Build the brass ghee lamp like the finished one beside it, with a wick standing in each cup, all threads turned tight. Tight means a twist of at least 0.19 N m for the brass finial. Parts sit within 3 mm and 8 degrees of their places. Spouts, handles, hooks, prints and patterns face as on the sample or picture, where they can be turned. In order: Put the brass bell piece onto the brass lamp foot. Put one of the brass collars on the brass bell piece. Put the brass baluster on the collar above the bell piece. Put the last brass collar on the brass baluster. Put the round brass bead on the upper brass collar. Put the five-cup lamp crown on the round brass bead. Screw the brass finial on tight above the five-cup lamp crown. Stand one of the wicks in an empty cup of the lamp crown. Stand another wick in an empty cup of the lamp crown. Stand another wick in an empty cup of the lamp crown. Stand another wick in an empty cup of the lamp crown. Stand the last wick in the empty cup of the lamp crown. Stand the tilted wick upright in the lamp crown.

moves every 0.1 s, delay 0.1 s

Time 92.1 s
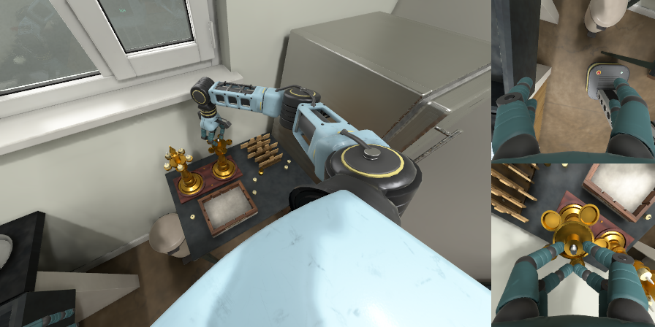C555 R465630373500600500452500413023t518481631i519520631m481507627r481492627e534568340 L378639216500600500574500568112t519566631i519434631m481434631r481566631e410578147 E457555

R501500500t501491500i500509500m500517503r500483503
Rt501495500i500505500m500515503r500486503
Rr500491502
Ri500499500m500505501r500495501
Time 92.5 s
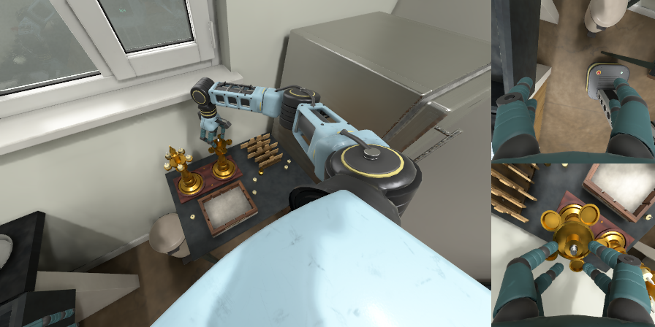C555 R465630373501600500452500413042t519471631i519529631m481524630r481476630e534568340 L378639216500600500574500568112t519566631i519434631m481434631r481566631e410578147 E457555

hold
hold
R501494499m500501500
R501487499m500501500
R501478499499500501500e501489503
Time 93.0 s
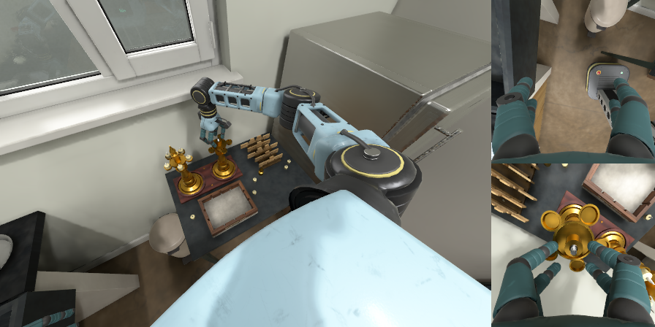C555 R465630373501600500452500413041t519471631i519528631m481527631r481472631e534568340 L378639216500600500574500568112t519566631i519434631m481434631r481566631e410578147 E457555

R503474498
R510474492500497500500
R519478485500493500500m500501500r500499500
R533485475500486500500
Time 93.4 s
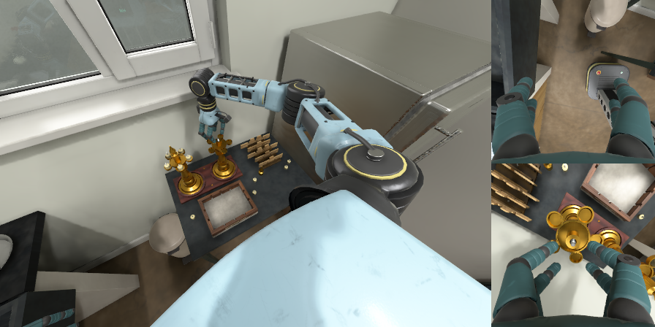C555 R466623373500600499452499412041t519471631i519528631m481528631r481472631e537564341 L378639216500600500574500568112t519566631i519434631m481434631r481566631e410578147 E457555

R545493468500478500500
R553506465500471500500
R556518466499467500500
R554530472499465499500
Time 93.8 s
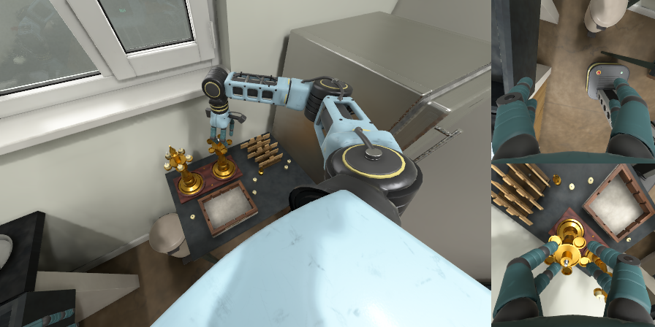C555 R480619363499600501474501403041t519471631i519528631m481529631r481472631e553562340 L378639216500600500574500568112t519566631i519434631m481434631r481566631e410578147 E457555

R549539479499464499500
R544547486499464499500
R540551492499464500500
R537556498499464500500
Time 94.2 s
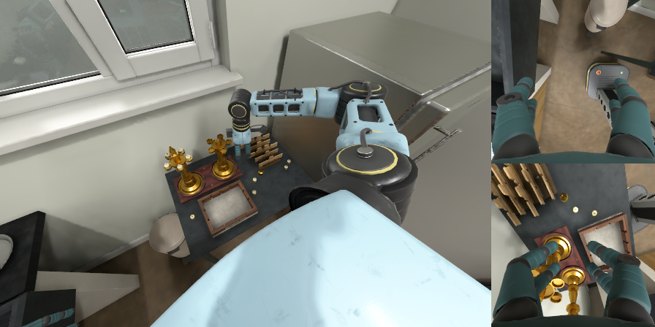C555 R497632355500600501517501401041t519471631i519528631m481529631r481472631e569561335 L377638217500600500574500568112t519566631i519434631m481434631r481566631e410578147 E457555

R535559504500465500500
R531561509500467500500
R528561512501469500500
R523557514501474500500e491515501
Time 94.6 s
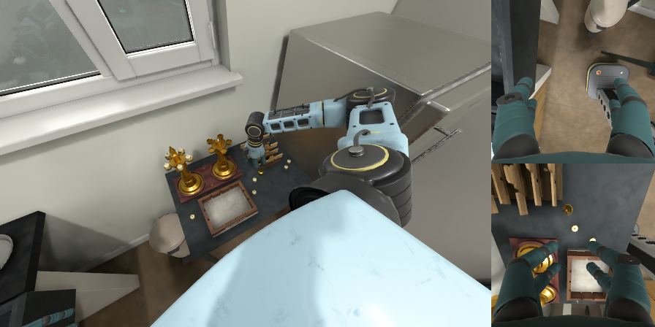C555 R509652356500600499557499418041t519471631i519528631m481529631r481472631e573564332 L377638217500600500574500568112t519566631i519434631m481434631r481566631e410578147 E457555

R518549515501480501500e487515503
R512536514501488501500
R508523511
R504511505501498500500
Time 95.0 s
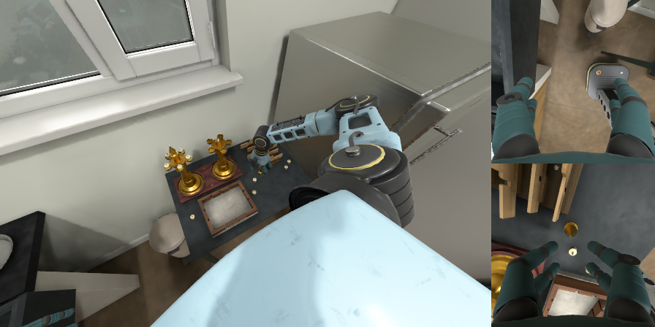C555 R516671361499600499576500436041t519471631i519528631m481529631r481472631e570569332 L377639216500600500574500568112t519566631i519434631m481434631r481566631e410578147 E457555

hold
hold
hold
R500503500
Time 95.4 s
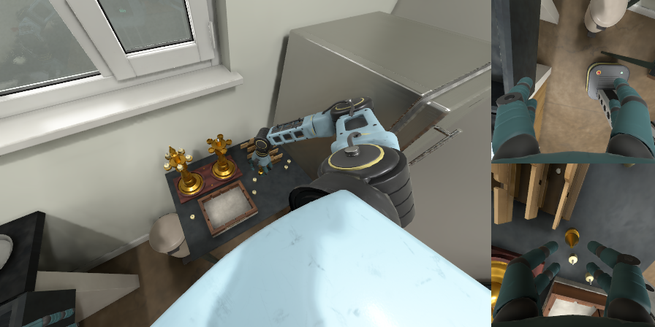C555 R517674362500600500578500437041t519471631i519528631m481529631r481472631e568570332 L377639216500600500574500568112t519566631i519434631m481434631r481566631e410578147 E457555

R500507500
R500515500
R500521501
R499524500
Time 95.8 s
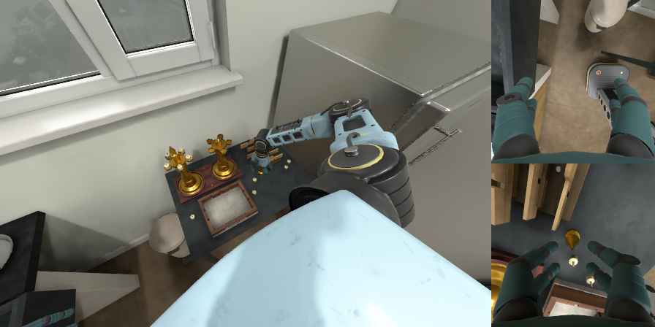C555 R517676362500600500578500437041t519471631i519528631m481529631r481472631e567572333 L377639217500600500574500568112t519566631i519434631m481434631r481566631e410578147 E457555

R500522500
R500517499
R501512499t500506500i500494500m500494500r500506500
R501506499t500512500i500487500m500488500r500512500
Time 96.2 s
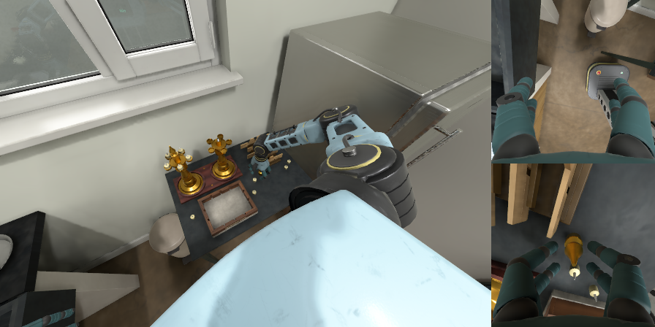C555 R516684363500600500578500437041t519471631i519528631m481529631r481472631e563577332 L377639216500600500574500568112t519566631i519434631m481434631r481566631e410578147 E457555

Rt500512500m500488500r500512500
R500501500t500504499i500494498m500494499r500506499
Rt500513495i500479491m500480492r500520492
Rt500524488i500463479m500467481r500533481
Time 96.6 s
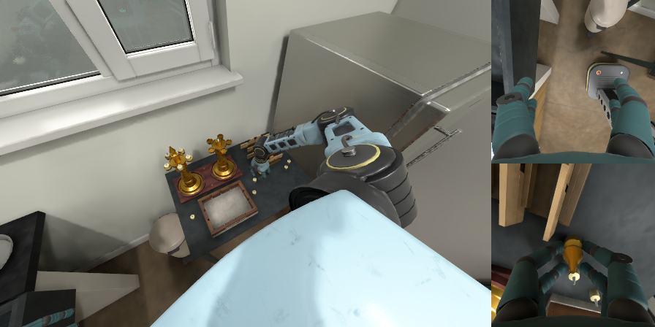C555 R516686363500600500578500437023t519481631i519520632m481518631r481482631e562578332 L377639217500600500574500568112t519566631i519434631m481434631r481566631e410578147 E457555

Rt500527485i500459474m500466477r500534477
R501499499t500528486m500475483r500525483
Rt500526488i500461476m500477485r500523485
hold
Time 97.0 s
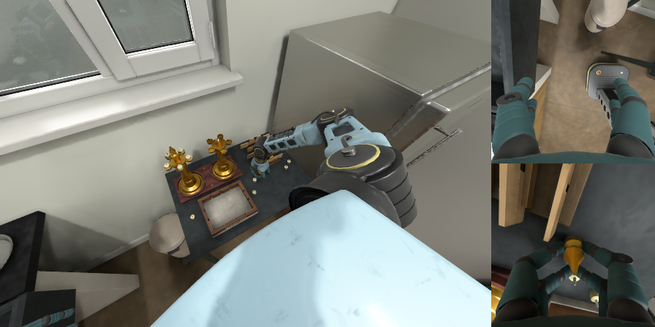C555 R516686363500600500578500437019t519483630i519518631m481505625r481495625e562578332 L377639216500600500574500568112t519566631i519434631m481434631r481566631e410578147 E457555

Rt500525488i500461477m500478486r500522486
Rt500524488i500462477m500479486r500521486
Rt500524489i500463479m500480487r500520487
R501494499500500499500t499523489i500464479
R500489499
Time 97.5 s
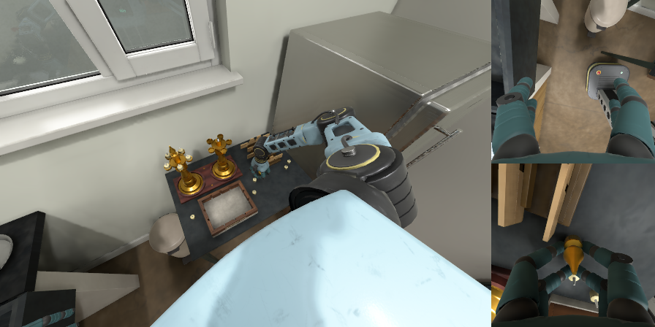C555 R516686362500600500578500437019t519483630i519518631m481505626r481495626e562578332 L377639216500600500574500568112t519566631i519434631m481434631r481566631e410578147 E457555

R499482500t500523490i500464480m500481488r500519488
R497476500
R494467500500501500500
R490460500t500522490
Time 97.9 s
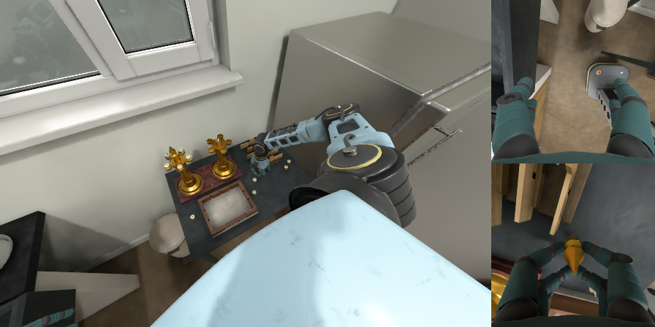C555 R516680363500600500577500437019t519483630i519518631m481505626r481495626e564575332 L377639216500600500574500568112t519566631i519434631m481434631r481566631e410578147 E457555

R485450501i500465480
R481443501500501500500
R477438501500502500500
R474436501500502500500
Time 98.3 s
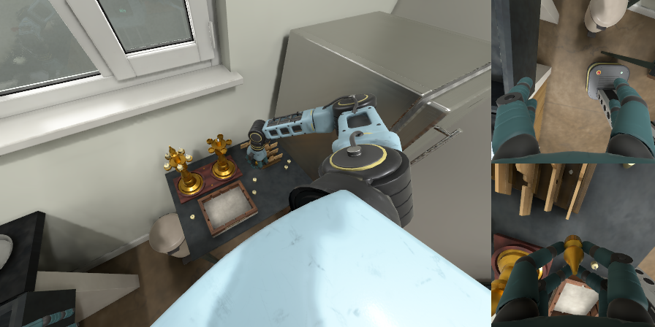C555 R510662363500600500577500436019t519483630i519518631m481505626r481495626e568568333 L377639216500600500574500568112t519566631i519434631m481434631r481566631e410578147 E457555

R472437502500502500500
R470438502500502500500
R467439502499502500500e483489510
R464441502499502500500
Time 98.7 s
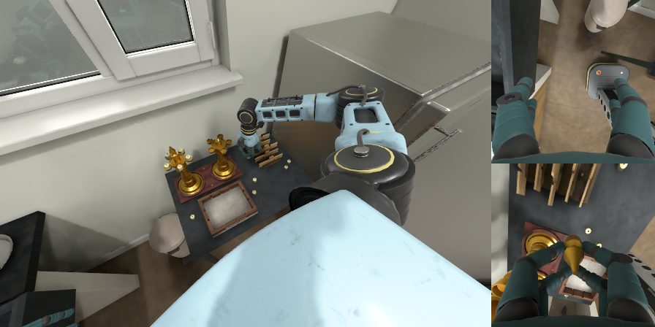C555 R502643364500600501575500434019t519483630i519518631m481505626r481495626e568563334 L377639216500600500574500568112t519566631i519434631m481434631r481566631e410578147 E457555

R460444503500502500500
R456449503500502500500
R451458504500502500500
R448470504500502500500
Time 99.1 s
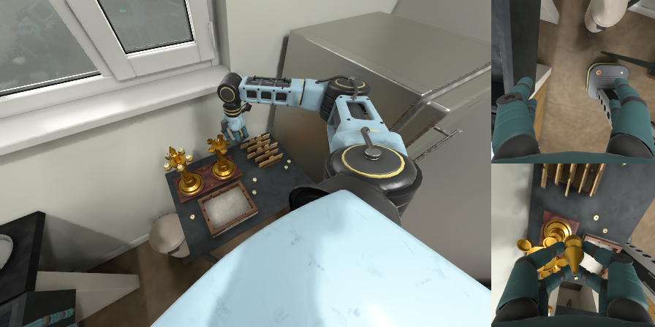C555 R486621366500600500573500432019t519483630i519518631m481505626r481495626e559561338 L378639216500600500574500568112t519566631i519434631m481434631r481566631e410578147 E457555

R452487503500502500500
R459502502
R473510501
R484511500
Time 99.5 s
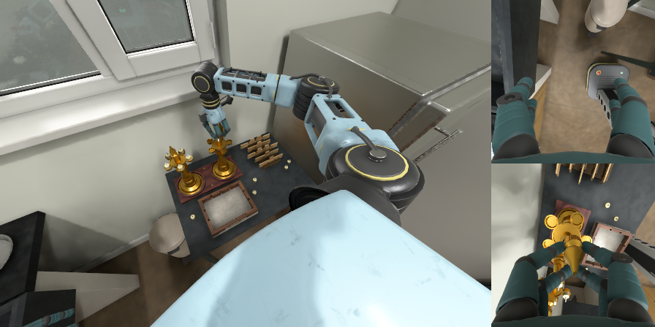C555 R471616367501600500572499430019t519483630i519518631m481505626r481495626e543562341 L378639216500600500574500568112t519566631i519434631m481434631r481566631e410578147 E457555

R494507500
hold
hold
hold
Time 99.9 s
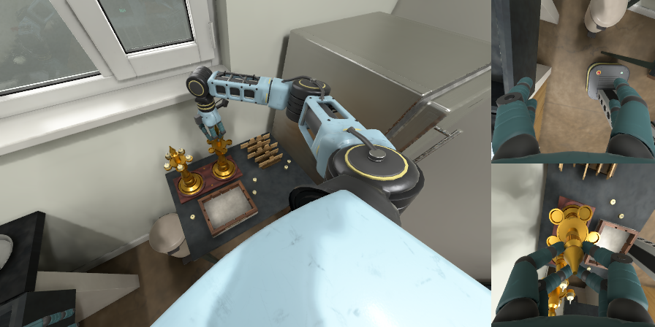C555 R466619367500600500572500430019t519483630i519518631m481505626r481495626e538563341 L378639216500600500574500568112t519566631i519434631m481434631r481566631e410578147 E457555

R501503500
R502507501
R502510500
R501511500501500500500
R501510499
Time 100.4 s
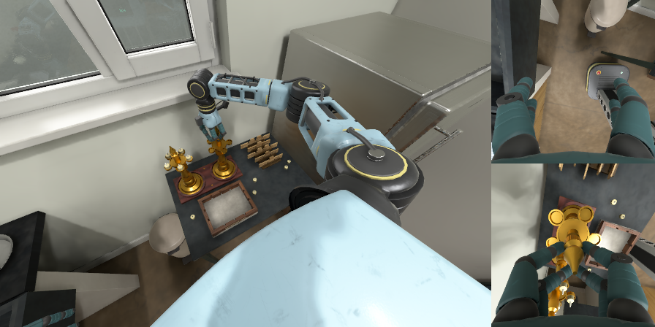C555 R466622367500600500572500430019t519483630i519518631m481505626r481495626e538564341 L378639216500600500574500568112t519566631i519434631m481434631r481566631e410578147 E457555

R501508499
R501505499
hold
hold
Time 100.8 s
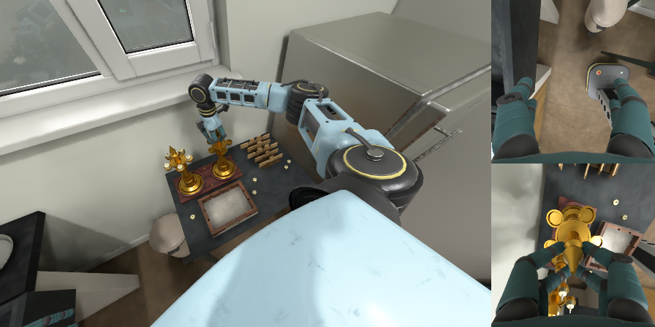C555 R466624368500600501572500430019t519483630i519518631m481505626r481495626e538565341 L378639216500600500574500568112t519566631i519434631m481434631r481566631e410578147 E457555

hold
R499502501500513500500t500517494i499471486m500487494r500512494
R498501503500528501500t500513496i499476490m500492497r500508497
R497501506500546501500t500511497i499480492m500496498r500504498e493500500
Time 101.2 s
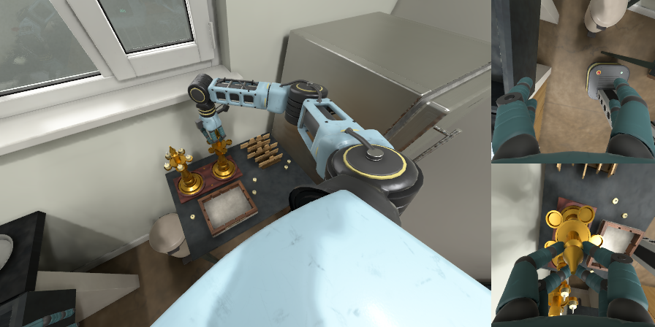C555 R466624368501600501566500425019t519482630i519518631m481506626r481495626e537565341 L378639217500600500574500568112t519566631i519434631m481434631r481566631e410578148 E457555

R497500509500558501500t500509498i499483494m500499500r500501500e492499500
R499501510499565500500t500507499i499487496m500502501r500498501e491500500
R501501511499568500500t500505499i499489497m500504502r500496502
R503501511500569500500t500504499i499491497m500506502r500494502
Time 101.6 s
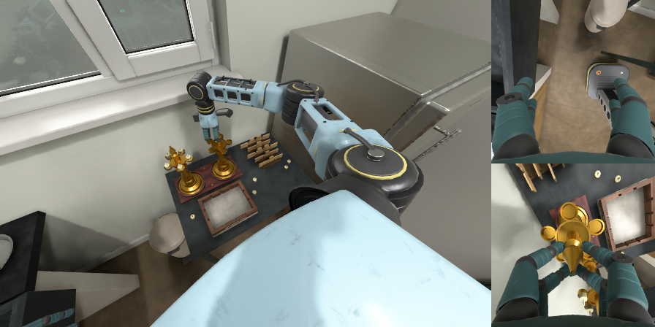C555 R465624371501600500503500400021t519482631i519519631m481507628r481493628e535565341 L378639217500600500574500568112t519566631i519434631m481434631r481566631e410578148 E457555

R506501510500570500500t500503499i499493498m500506502r500494502
R508501509500570500500i499494498m500506501r500495501
R510501508500570500500t500503499i499495499m500504501r500496501
R511501506500569500500i499495499e506501500
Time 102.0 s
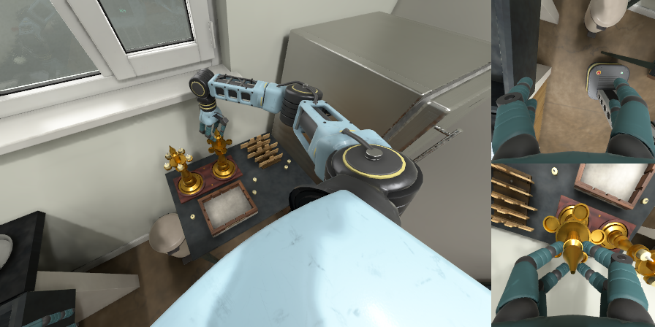C555 R466624374501600499427500432022t518481631i519519631m481514630r481487630e535566341 L378638217500600500574500568112t519566631i519434631m481434631r481566631e410578147 E457555

R512501503500569500500t500505498i499491497m500497499r500502499e508501500
R512501501500569500500t500507498i499488496m500494498r500506498e510501500
R512501499500570500500t500507498i499486496m500493498r500507498
R512501497500570500500t500508498i499486495m500494498r500506498
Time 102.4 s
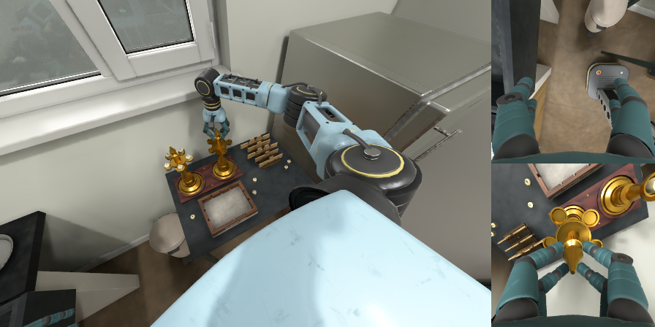C555 R470624375500600499400500509021t518481631i519519631m481511629r481489629e537567341 L378639216500600500574500568112t519566631i519434631m481434631r481566631e410578147 E457555

R511501494500569500500i499487496m500497499r500503499
R510501492500569500500t500507498i499489496m500501500r500499500
R508501491500569500500t500505499i499491497m500504501r500497501e511502499
R506501489500570500500t500504499i499492498m500505502r500495502
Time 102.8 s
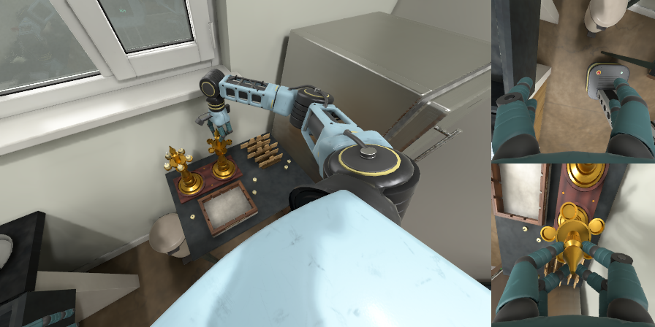C555 R473624373499600499441500580021t518481631i519519631m481509628r481492628e542568340 L378639216500600500574500568112t519566631i519434631m481434631r481566631e410578147 E457555

R504501489499570500500i499493498
R502501488499569500500i499493498m500503501r500497501
R499501489499569500500i499493498
R497501489500569499500i499492498
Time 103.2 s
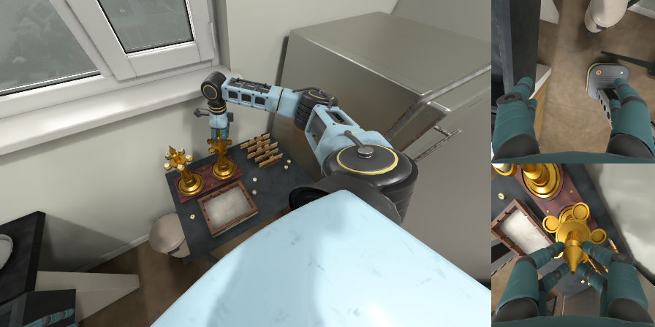C555 R474624370498600500521501598022t518481631i519519631m481513629r481487629e545569340 L378639217500600500574500568112t519566631i519434631m481434631r481566631e410578147 E457555

R495501490500570499500t501505499i498491498m500499500r500501500e495505499
R493501492499570500500t501506499i498490497m500498499r500502499e493505499
R492501494499568500500i498490497m500497499e490505499
R492501496499559500500i498490497m500499499e490505499
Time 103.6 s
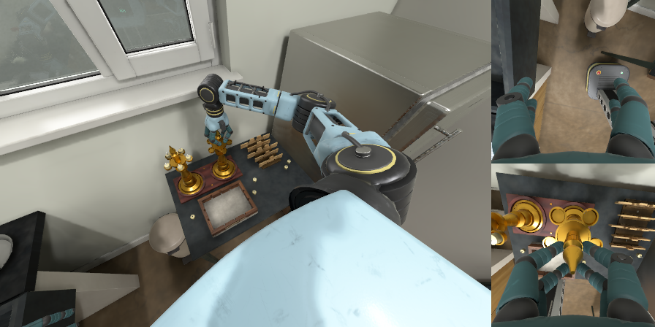C555 R472624367499600501587501549021t519482631i519519631m481512629r481488629e544571339 L378639217500600500574500568112t519566631i519434631m481434631r481566631e410578147 E457555

R494501498500544499500t500503499i499493498r500499500
R498501499500515500500t500501499i500498499m500501500r500499500
R503501500500486500500t500499500i500501500m500502501
R508501501500459500500t500497500i500503500m500504501r500497500
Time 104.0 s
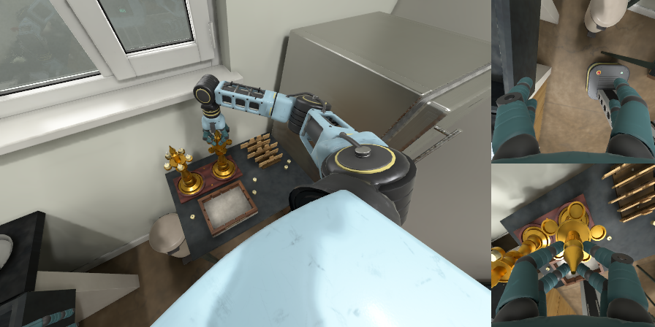C555 R470624366499600501600501507022t519481631i519520631m481512628r481488629e542573339 L378639217500600500574500568112t519566631i519434631m481434631r481566631e410578147 E457555

R510501503500442500500t500495500i500504500m500506501r500494501
R511500505500433500500t500491500i500508500m500512501r500488502
R510500507500430500500t500494500i500505500m500511501r500489502
R508499508500429500500r500491501e503492502
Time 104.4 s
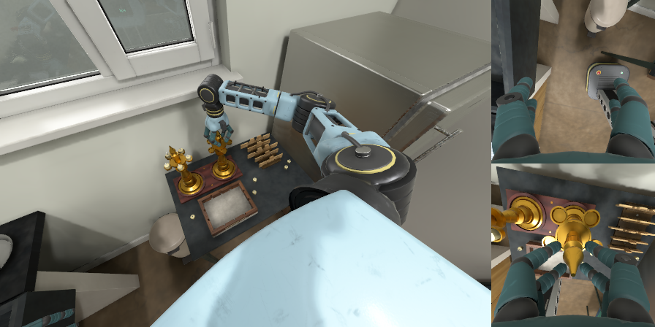C555 R473625367499600500571501570036t519474631i519526631m481520630r481480630e544572339 L378638216500600500574500568112t519566631i519434631m481434631r481566631e410578147 E457555

R505499510500429501500m500505501e499491503
R503499510500430501500
R501500511500430500500
R498500510500429500500
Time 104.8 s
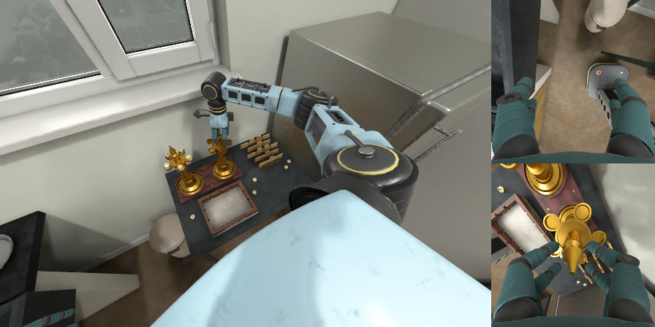C555 R474625371499600499492501600039t519472631i519527631m481526631r481474631e545569340 L378639216500600500574500568112t519566631i519434631m481434631r481566631e410578147 E457555

R495499509500429500500
R493499508500429501500
R493500506500429501500
R491500504501429501500e486495502
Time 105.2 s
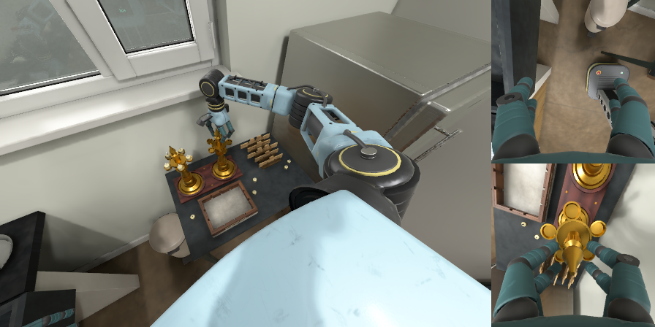C555 R472625374499600498419501558039t519472631i519527631m481527631r481473631e541568340 L378639216500600500574500568112t519566631i519434631m481434631r481566631e410578147 E457555

R490499502501429501500e487495501
R490499499501430500500e487495501
R490499497500430500500e488496500
R491500495500430500500e490497500
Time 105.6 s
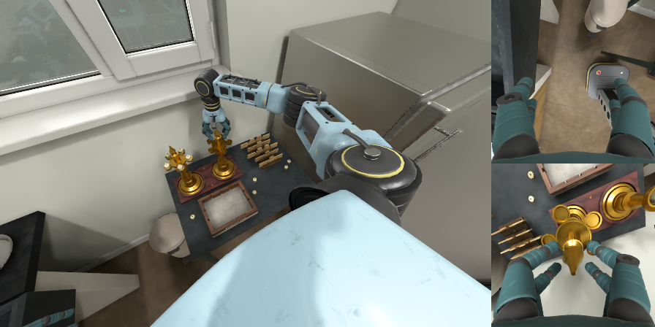C555 R469625375500600499403500476039t519472631i519527631m481527631r481473631e537567340 L378639216500600500574500568112t519566631i519434631m481434631r481566631e410578147 E457555

R492500492500429500500e492497500
R494500491501429501500
R496499489500429501500
R498499489500429501500
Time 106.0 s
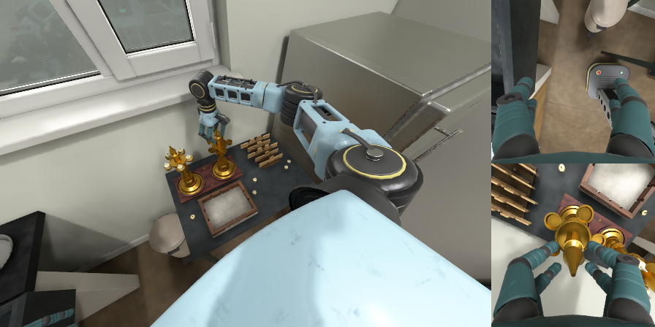C555 R466625373501600499456500410039t519472631i519527631m481527631r481473631e535566341 L378639216500600500574500568112t519566631i519434631m481434631r481566631e410578147 E457555

R500499488500430500500
R503499489501430500500
R505500489500431500500t500505500i500494500m500495500r500504500e508495501
R506500491500440501500
